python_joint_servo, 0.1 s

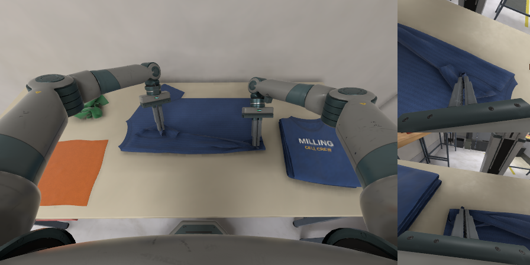R joints 70 28 -99 59 109 -106 32, 526 -265 832, -73 0 -68, 0 100 0, 4. L joints 75 24 -97 61 105 -92 69, 606 184 845, -49 -8 -87, -49 85 20, 5. Torso joints 776. Base. Head 0 55. Camera 130 0 1490, 57 0 -82, 0 -100 0
right.servo_j([1.229, 0.482, -1.731, 1.034, 1.898, -1.842, 0.560])
right.gripper.move(0.004)
left.servo_j([1.303, 0.416, -1.689, 1.072, 1.837, -1.610, 1.204])
left.gripper.move(0.005)
torso.move(0.776)
base.move(0.000, 0.000, 0.000)
head.move(0.001, 0.959)

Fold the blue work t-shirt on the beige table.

right.servo_j([1.252, 0.562, -1.721, 1.214, 1.879, -1.777, 0.653])
right.gripper.move(0.000)
left.servo_j([1.352, 0.496, -1.700, 1.273, 1.850, -1.582, 1.318])
left.gripper.move(0.007)
